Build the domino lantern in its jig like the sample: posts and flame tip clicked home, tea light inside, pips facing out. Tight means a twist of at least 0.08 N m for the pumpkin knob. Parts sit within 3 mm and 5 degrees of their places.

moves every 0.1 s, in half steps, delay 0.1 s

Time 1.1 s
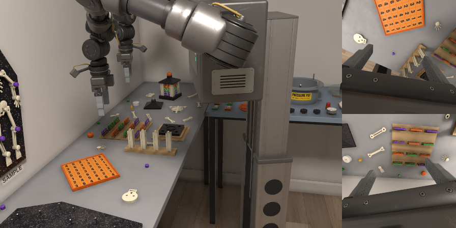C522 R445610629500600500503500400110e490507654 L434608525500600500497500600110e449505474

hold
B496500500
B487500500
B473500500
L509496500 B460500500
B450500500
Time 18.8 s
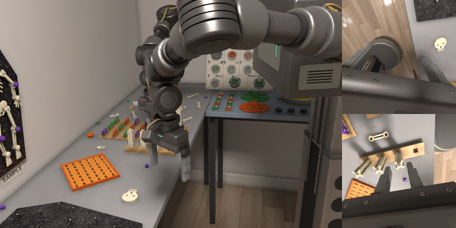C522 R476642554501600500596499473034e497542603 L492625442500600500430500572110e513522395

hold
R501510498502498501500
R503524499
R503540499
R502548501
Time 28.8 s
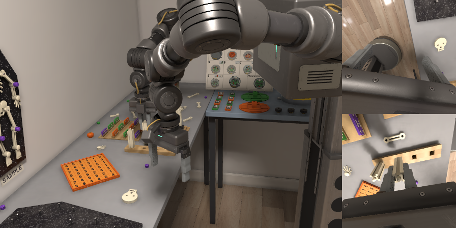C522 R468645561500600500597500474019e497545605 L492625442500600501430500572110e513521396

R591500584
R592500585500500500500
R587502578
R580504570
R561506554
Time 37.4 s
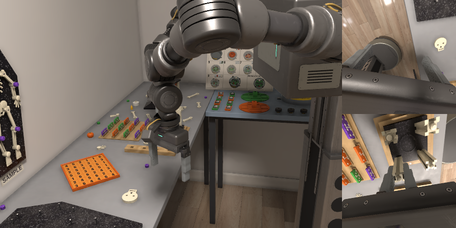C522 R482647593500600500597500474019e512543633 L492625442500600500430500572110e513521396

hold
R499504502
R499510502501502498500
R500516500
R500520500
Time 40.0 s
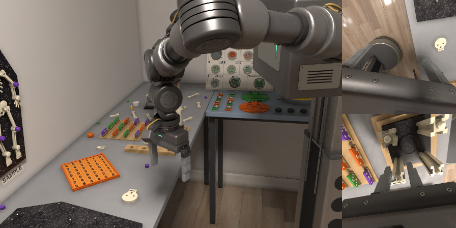C522 R482652593500600500596500474034e512547632 L492625442500600500430500571110e513521396

R500436500e504456511
R503412499e510440516
R514400498e517438519
R526404497e521442521
R531430495e518458518
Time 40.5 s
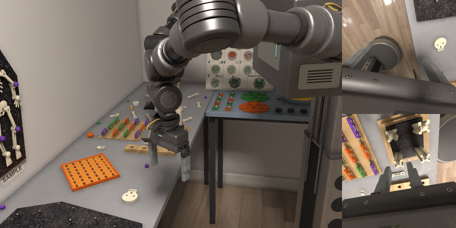C522 R483636593499600500596501473034e514536636 L491625442500600500430500572110e513521396

R529454494498500499500e515470514
R521480497
hold
hold
hold
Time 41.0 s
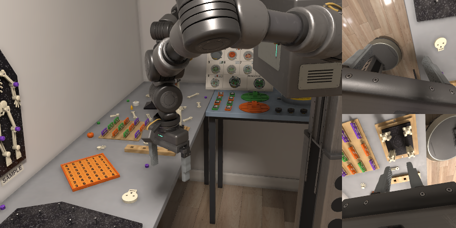C522 R489625592500600500596500473034e518529639 L492625442500600500430500572110e513521396

B500500498
B501500493
B502500485
B504500477
L498500504 B505500470
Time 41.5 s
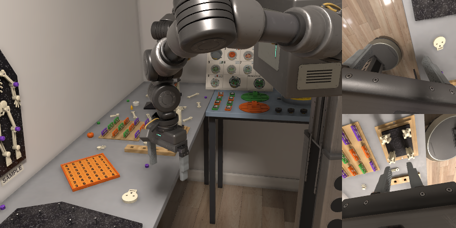C522 R490625594500600500596500472034e520529641 L490625444500600501432500573110e511521398

B506500463
R501500503 B507500454
B508500448
B509500443
L499500502 B509499438
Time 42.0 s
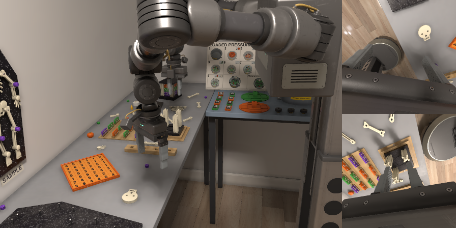C522 R500625611500600500591500458034e537529652 L478625463500600501443500582110e491521414

L499500502 B510499432
R502500501 B511499428
B512499425
B513499421
B513499418
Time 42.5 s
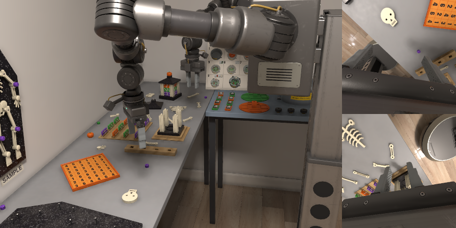C522 R524625636500600500577500436034e570529666 L464625498500600500466500594110e465521447

L501500503 B513499418
B513499415
B513499415
B513499417
B513499417
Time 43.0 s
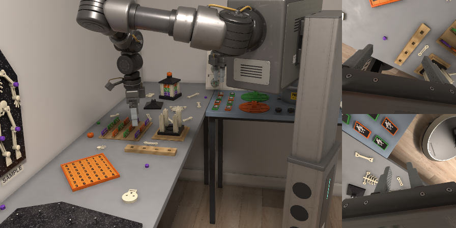C522 R556625655500600500556500417034e612529671 L460625539500600500494500600110e445521495

B512499420
B512499422
B512499425
B511499431
B510499435
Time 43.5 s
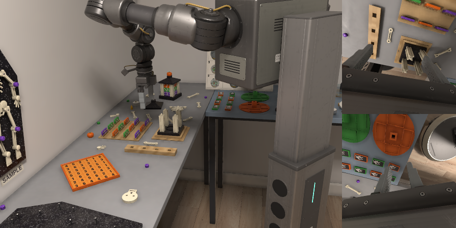C522 R598625665499600500526500403034e653529663 L469625586500600500526500597110e441521544

B509499440
L499498497 B508499446
B508499452
R498500499 B507499459
L498500499 B505499467
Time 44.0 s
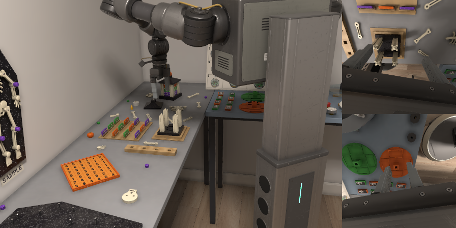C522 R627625663499600500504500400034e680529650 L484625615500600500547500588110e447521580

B504499474
L497500496 B503499481
R498498499 B502499488
L499500497
hold
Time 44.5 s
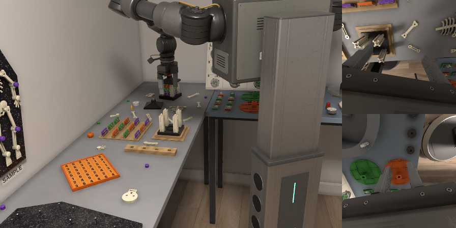C522 R638625661499600500495500400034e690529643 L492625625500600500554500584110e452521594

hold
L498500499
R500500500
hold
hold
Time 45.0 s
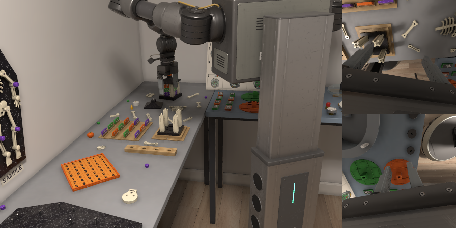C522 R638625661500600500495500400034e690529643 L492625625500600500554500584110e451521594

L487506496500490500460 B500500500
L468514489500478500460
L436528480500458500460e454534458
L410538474500440500460e436550436
L388548466500422500460e428562419
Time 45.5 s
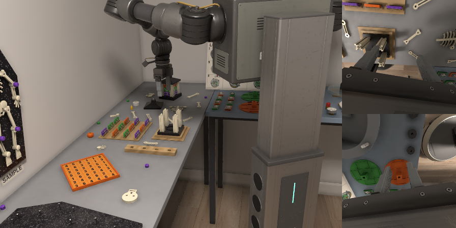C522 R638625661499600500495500400034e690529643 L484629623500600500537500593077e447524590

L376552462500416500460e433566410
L372556460500414500460
L375556460499414502500
L374556461499412502500
L374556461499412502500
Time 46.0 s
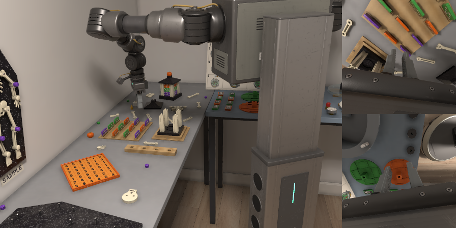C522 R638625661500600500495500400034e690530643 L453642614501600500466501594016e432538570

L376556462502414501500
L374556461502414501500
L380554464502418501500
L393548468499426502500e499528484
L422534478499446502500e502520496
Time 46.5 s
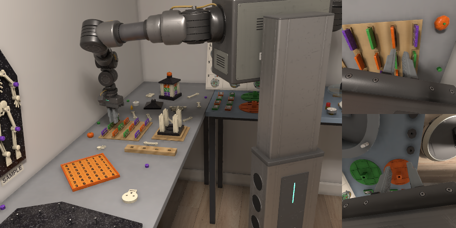C522 R638625661500600500495500400034e690530643 L423656604501600500412501547016e427548557

L451522487499464502500e504512502
L478510494502482501500
hold
hold
L500500500
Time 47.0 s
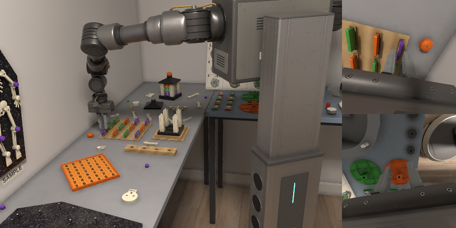C522 R638625661500600500495500400034e690529643 L414660602500600500403500526016e427551556

hold
L500504500
L500512500
L500520500497502501500
L500524500
L499520502
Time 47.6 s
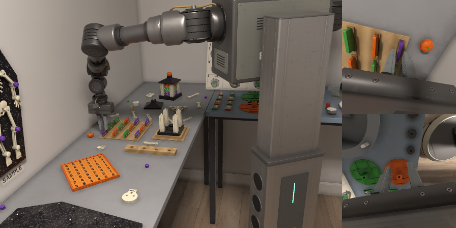C522 R638625661500600500495500400034e690529643 L413662602500600500404500526016e428552557

L498514499
L500508500503500499484
hold
L501500498500500500500
hold
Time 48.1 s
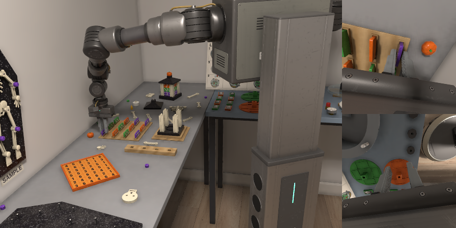C522 R638625661500600500495500400034e690529643 L413665602500600500404500527007e428554558

hold
hold
L500490500
L500474500
L502444501500498500500
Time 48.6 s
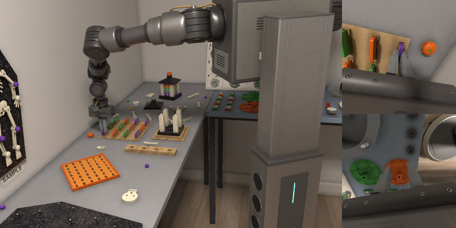C522 R638625661500600500495500400034e690529643 L413665602500600499404500527005e428554558

L504410500500496500500
L513390500500482500500
L530390499500462500500
L550414498498438499500
L567448499498416499500
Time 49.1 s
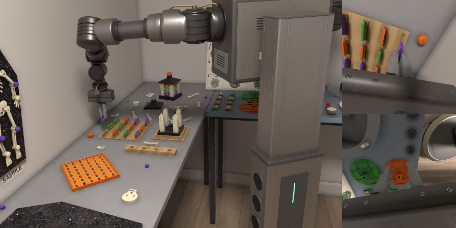C522 R638625661500600500495500400034e690529643 L416644602499600500401499515005e425543550

Re500498500 L578476500498402499500e498494495
L580492499500398500500e500502500
L580498499501396498500e500504509
L584502496501394498500
L583502498501394498500
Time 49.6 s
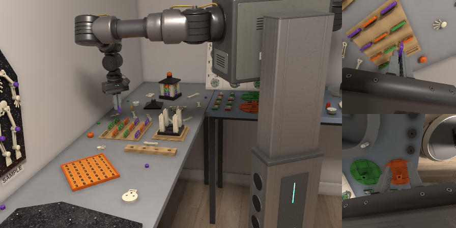C522 R638625661499600500495500400034e689529643 L434637602500600500420500440005e424542548

L583500498500394500500
L582500500498394499500
L583500498498394499500e509508536
L582500500501394498500e513504542
L583500498500394500500
